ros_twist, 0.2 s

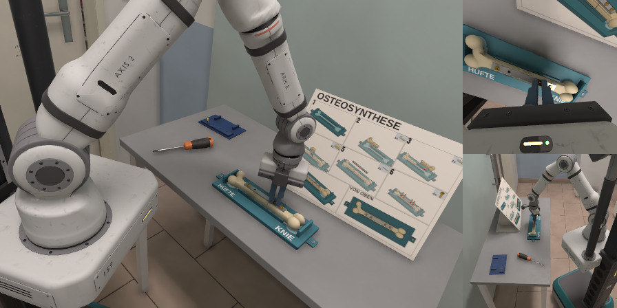R 447 282 53, 0 -1 -100, 100 -3 0, 7. Base. Camera 433 -363 596, -15 82 -56, 96 26 12

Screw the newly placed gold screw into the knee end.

twist: {linear: {x: 0.000, y: -0.002, z: -0.002}, angular: {x: -0.01, y: 0.01, z: -2.21}}
gripper: {position: 0.000}
cmd_vel: {linear: {x: 0.000, y: 0.000}, angular: {z: 0.00}}
